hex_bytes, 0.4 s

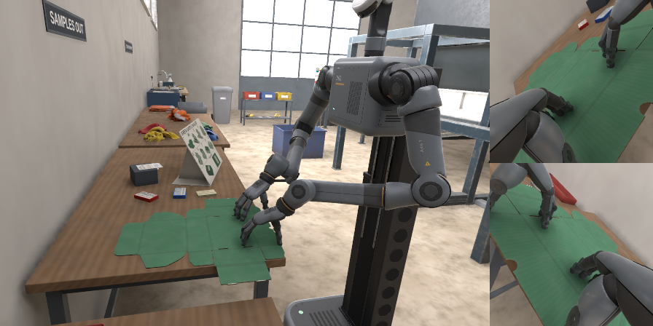R 56 549 1091, -5 100 -2, -83 -5 -56, 96, tips 18 -15 121, 29 106 123, 6 110 123, -18 107 121. L 82 547 903, -2 100 0, 99 2 -12, 96, tips 15 9 123, 29 -104 124, 6 -109 124, -18 -107 121. Base. Camera 563, 1 30 95, 100 -4 0

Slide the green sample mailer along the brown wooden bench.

8077F980380080080010B8018358147FC7FA7FD80082E7F37FC7DD8008478E87F97FB7FF7DE00C7FD8108058007F3800800800800800800800800800800
